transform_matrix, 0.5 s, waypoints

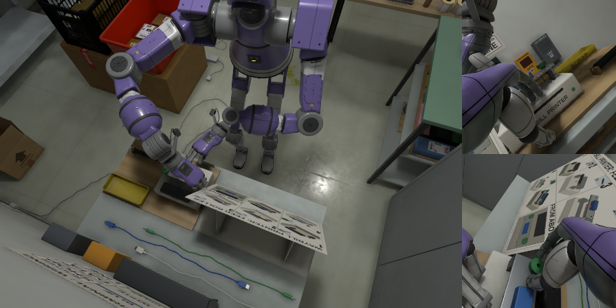R 550 -111 108, 0 -1 -100, 36 93 -1, 18, tips 16 23 125, 16 70 125, 6 43 66, -10 41 59. L 447 -151 52, 45 -26 -85, -73 43 -52, 60, tips 15 -9 124, 24 -85 126, 7 -84 125, -10 -40 66. Base. Camera 887 151 1086, -43 -15 -89, -22 97 -6
right matrix: -0.932 0.362 -0.002 0.550 0.362 0.932 -0.009 -0.111 -0.001 -0.009 -1.000 0.108; gripper: 0.018; thumb: 0.016 0.023 0.125; index: 0.016 0.070 0.125; middle: 0.006 0.043 0.066; ring: -0.010 0.041 0.059
left matrix: -0.509 -0.735 0.449 0.447 -0.861 0.434 -0.264 -0.151 -0.001 -0.521 -0.854 0.052; gripper: 0.060; thumb: 0.015 -0.009 0.124; index: 0.024 -0.085 0.126; middle: 0.007 -0.084 0.125; ring: -0.010 -0.040 0.066
base: 0.000 0.000 0.000

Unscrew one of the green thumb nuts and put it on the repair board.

right matrix: -0.435 0.901 -0.001 0.550 0.901 0.435 -0.004 -0.111 -0.003 -0.003 -1.000 0.108; gripper: 0.019; thumb: 0.016 0.024 0.125; index: 0.015 0.071 0.125; middle: 0.006 0.043 0.073; ring: -0.010 0.040 0.065
left matrix: -0.509 -0.746 0.430 0.446 -0.861 0.440 -0.255 -0.151 0.000 -0.500 -0.866 0.045; gripper: 0.046; middle: 0.006 -0.075 0.125; ring: -0.010 -0.041 0.066
